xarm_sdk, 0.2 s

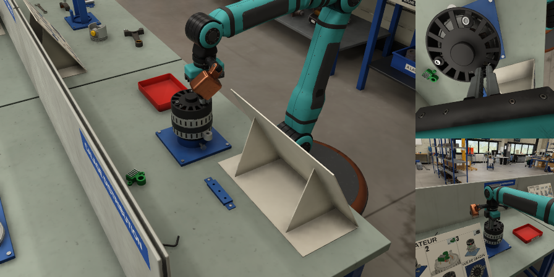R 454 116 188, 0 0 -100, -99 -15 0, 8. Base. Camera 765 1186 894, -23 -76 -61, -96 29 -1
arm.set_servo_cartesian([454.1, 116.4, 188.0, 179.9, 0.2, -81.2])
arm.set_gripper_position(59)
base.move(0.0, 0.0, 0.0)

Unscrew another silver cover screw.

arm.set_servo_cartesian([454.1, 116.8, 187.8, 180.0, 0.0, -80.8])
arm.set_gripper_position(0)
